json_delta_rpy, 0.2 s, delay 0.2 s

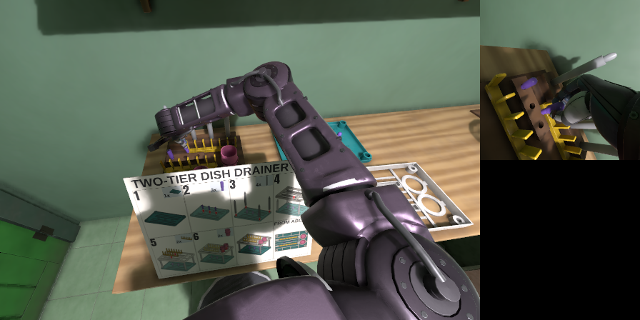R 612 -40 97, 2 -20 -98, 100 9 0, 8, tips 12 27 104, 20 48 106, 5 46 105, -8 34 51, -18 33 46. Base. Camera 120 -33 565, 56 -27 -78, -43 -90 0

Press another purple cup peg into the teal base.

{"arm": {"position": {"x": -15.0, "y": -42.4, "z": 12.0}, "rotation": {"roll": -0.3, "pitch": 0.0, "yaw": -4.5}, "grip": 0.00, "thumb": {"thumb_x": 1.0, "thumb_y": 2.6, "thumb_z": -1.9}, "index": {"index_x": 0.0, "index_y": -2.1, "index_z": -1.4}, "middle": {"middle_x": -0.3, "middle_y": -0.9, "middle_z": -0.4}, "ring": {"ring_x": 0.0, "ring_y": 1.0, "ring_z": -1.0}, "little": {"little_x": -0.2, "little_y": 0.5, "little_z": -0.9}}}
